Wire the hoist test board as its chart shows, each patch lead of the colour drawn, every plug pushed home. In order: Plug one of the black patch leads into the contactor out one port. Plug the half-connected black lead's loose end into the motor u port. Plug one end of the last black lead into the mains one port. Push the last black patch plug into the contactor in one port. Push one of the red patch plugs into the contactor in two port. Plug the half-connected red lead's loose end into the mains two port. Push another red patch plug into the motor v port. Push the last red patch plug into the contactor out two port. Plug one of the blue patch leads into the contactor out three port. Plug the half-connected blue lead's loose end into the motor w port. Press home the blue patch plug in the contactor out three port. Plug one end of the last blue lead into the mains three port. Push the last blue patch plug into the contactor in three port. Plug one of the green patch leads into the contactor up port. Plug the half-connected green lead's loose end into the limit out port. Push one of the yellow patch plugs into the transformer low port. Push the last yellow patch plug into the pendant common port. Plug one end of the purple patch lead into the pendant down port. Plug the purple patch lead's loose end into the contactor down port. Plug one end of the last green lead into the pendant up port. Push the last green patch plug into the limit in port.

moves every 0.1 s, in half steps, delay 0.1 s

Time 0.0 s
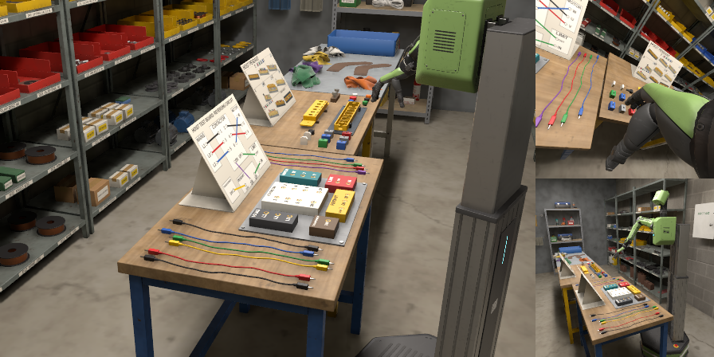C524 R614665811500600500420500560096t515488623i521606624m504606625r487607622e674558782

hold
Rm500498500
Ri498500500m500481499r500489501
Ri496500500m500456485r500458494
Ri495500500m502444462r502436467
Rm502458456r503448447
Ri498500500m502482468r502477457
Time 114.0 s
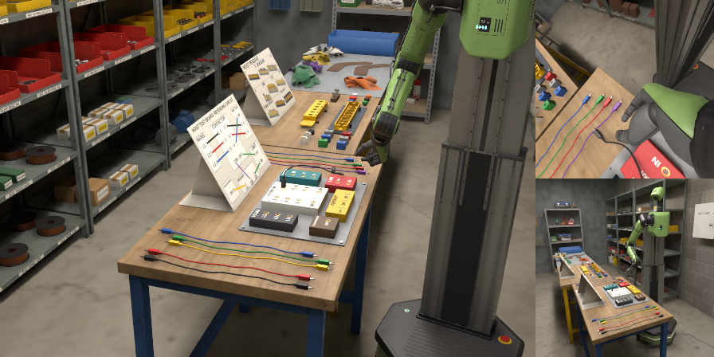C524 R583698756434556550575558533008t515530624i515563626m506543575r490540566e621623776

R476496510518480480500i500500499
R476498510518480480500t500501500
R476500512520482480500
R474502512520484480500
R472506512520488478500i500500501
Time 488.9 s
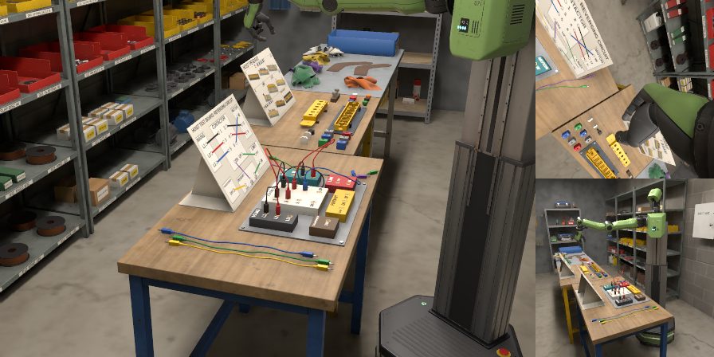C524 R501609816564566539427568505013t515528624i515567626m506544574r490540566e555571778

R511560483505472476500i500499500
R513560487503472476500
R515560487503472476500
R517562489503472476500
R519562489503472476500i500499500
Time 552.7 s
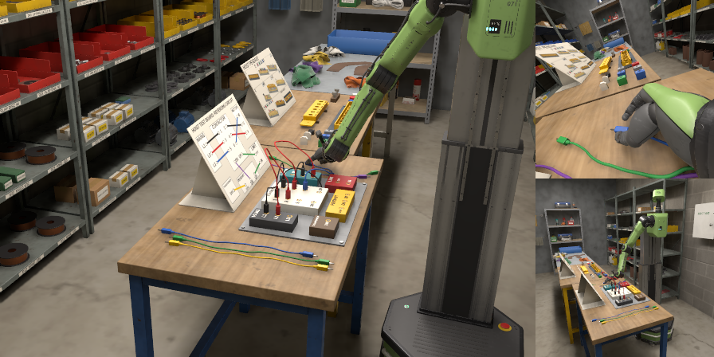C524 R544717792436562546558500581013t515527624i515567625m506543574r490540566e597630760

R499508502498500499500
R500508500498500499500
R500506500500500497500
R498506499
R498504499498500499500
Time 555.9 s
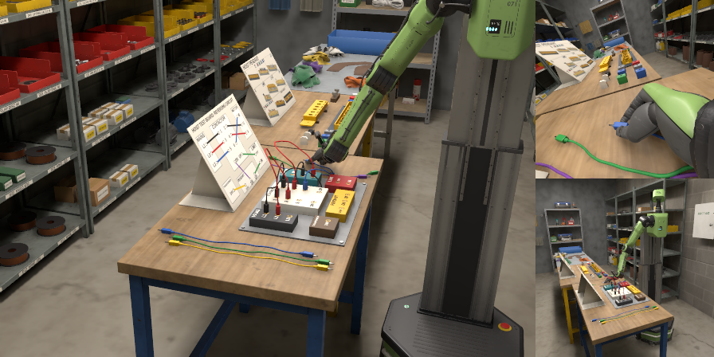C524 R544718792436562546558500581001t516535625i516558626m507544566r490541558e597630760

R502486497503500502500
R502486497503502502500
R504486495503502502500m500501499r500501499
R505486496503502502500
R506484495503502502500
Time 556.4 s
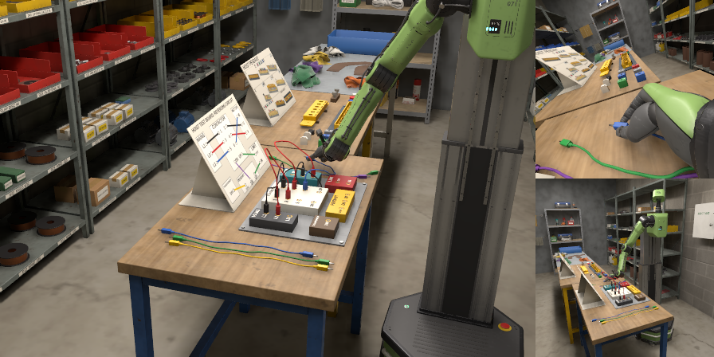C524 R544714791435559548559499581001t516535625i516558626m507544563r490542556e598629763

R506484495503502502500
R506484495505502504500
R506482495505504504500
R508482493505504504500
R509482495506504502500
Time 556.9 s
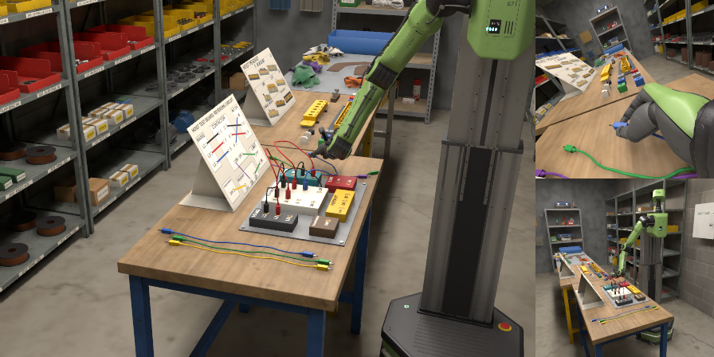C524 R546710790435555552561498579001t516535625i516558626m507545563r490543556e598628765

R509482495506502502500
R508482493506502502500
R506484495505504504500
R506488495
R505492496504502501500
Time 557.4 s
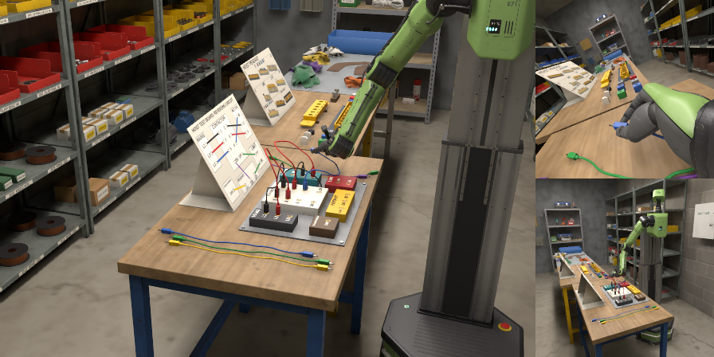C524 R548705788435552556563496577001t516535625i516558626m507545563r490543556e598627766

R503494500
Rt502512496r500501500
hold
hold
R488488496498496506500
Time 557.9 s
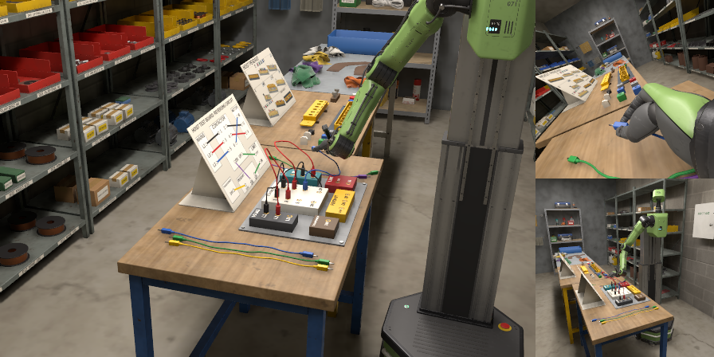C524 R549704788436551557564495577001t516535625i516558626m507545563r490543556e598627766

R475476493493492512500
R463466492491488518500
R456460491489484521500
R455456486484480523500
R456456481480480523500
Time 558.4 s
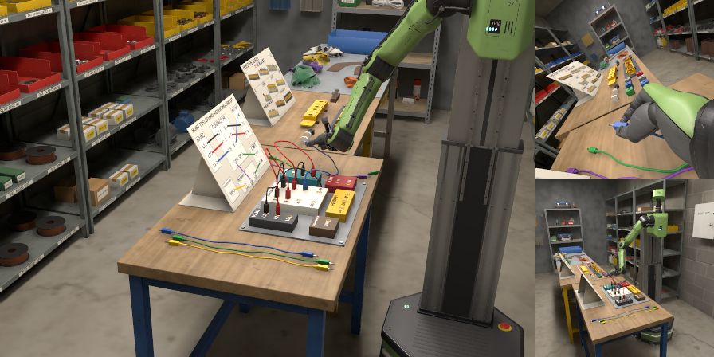C524 R540697786424545546556509583001t516535625i516558626m507545563r490544556e594620775

R461462478477480523500t501514495i502486495
R467466474474482520500t501512496i502488496
R472474474474482518500t501513496i502487496
R475480473471484515500t501512496i502488496
R478488476467486513500
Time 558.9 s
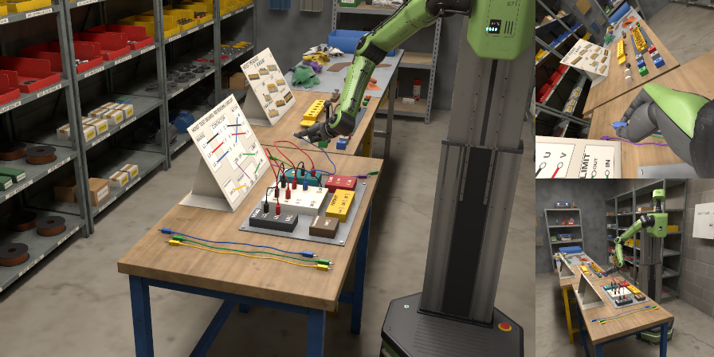C524 R530688778410537523537537585001t516535625i516558626m507545563r490544556e588607783

R483494477467488510500
R484502478467490507500
R487506477464492505500
R489512481462494504500
R489516484462496501500t501513496i502487495
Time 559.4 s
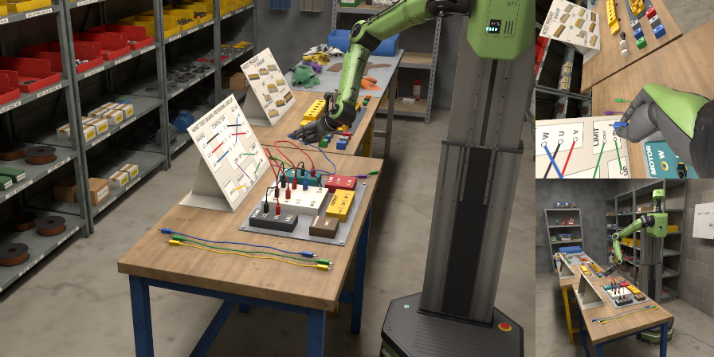C524 R526687771406534503526565572001t516535624i516558626m507545563r490544556e584598786

R491518488464498498500t501511497i502488496
R492520491462500496500
R492522494464504495500
R491522495463506492500t501514495i502486495
R490520500463506492500t501512496i502488496
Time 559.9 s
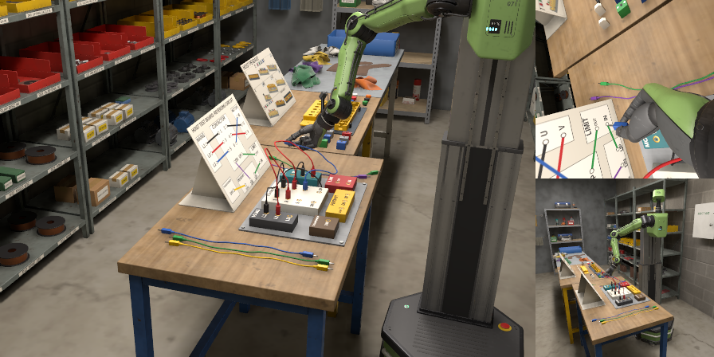C524 R523693768407535493528584546001t517535625i516558626m507545563r490544556e581593786

R489518504465508490500t501514495i502486495
R490518507466510489500t501511496i502488496
R491516508467510487500t499512496
R491514511467510487500
R491510511468512486500
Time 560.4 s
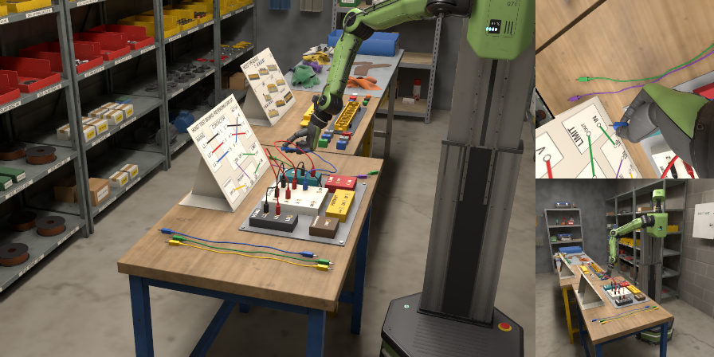C524 R520698769409541488539591515001t516535624i516558626m507545563r490544556e579590786

R494506511468512483500
R495504509468512483500
R497502508471512482500
R500498507472514481500
R502494507471512478500
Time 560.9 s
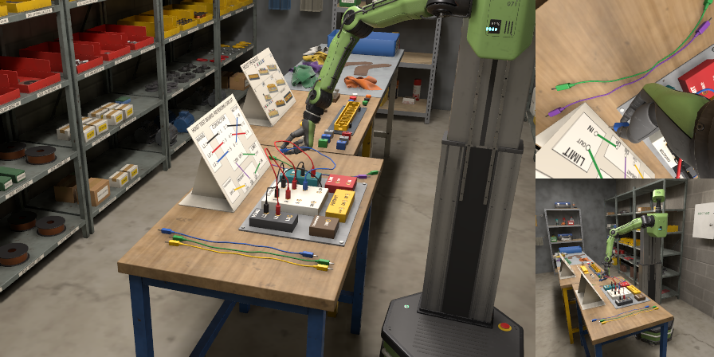C524 R519700772415550485552584484001t515536624i516558626m507545563r490544556e578588786

R504492505471512478500
R505488504474512478500
R507486500474512478500
R508482499474512475500
R511480499474512475500i502487495
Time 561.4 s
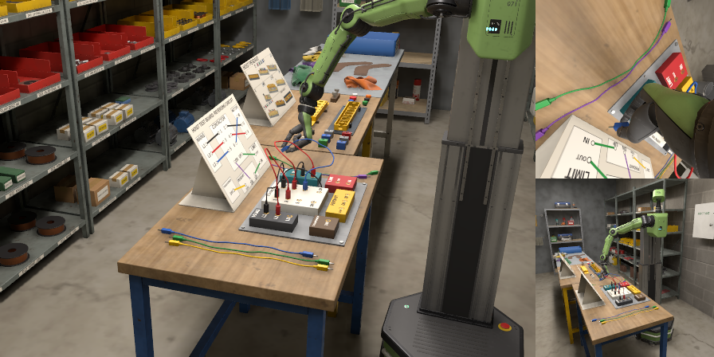C524 R520697773425563481564564459001t515535624i516558626m507545563r490544556e576587785

R514478495477510474500
R516476492477508474500
R517474488478508473500i502488496
R519474482478508473500t502512496
R519476472477506474500
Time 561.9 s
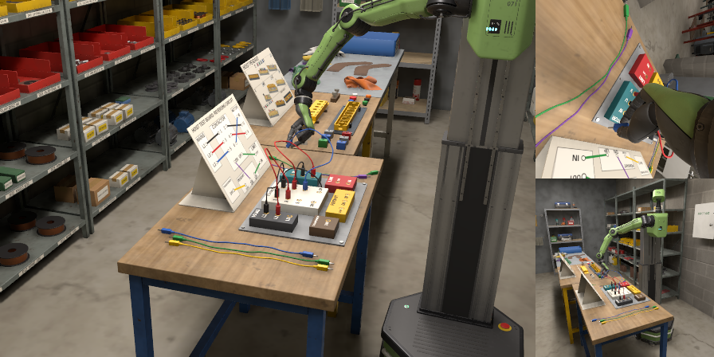C524 R525692770439575472572537442000t514536624i516556625m507545563r490544556e575587785

R519478462477504477500
R518482453479502479500
R518486451479502481500t501511497i502490496
R514492453481504485500
R507498458484508488500
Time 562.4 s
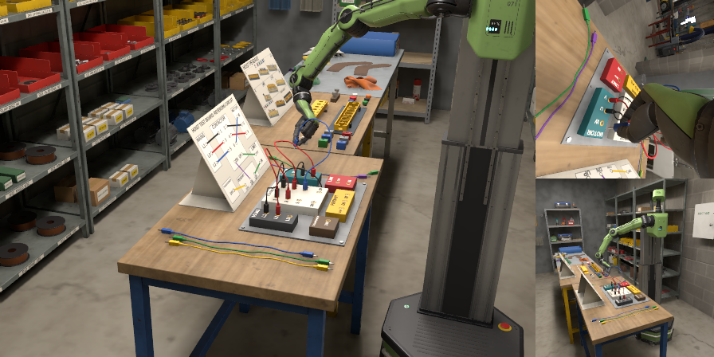C524 R530687759453578459575510434000t515536624i516556625m507545563r490544556e575589783

R500508467489514491500
R493518477492518497500
R490528487496520502500
R489534491499520504500
R490536493502522504500
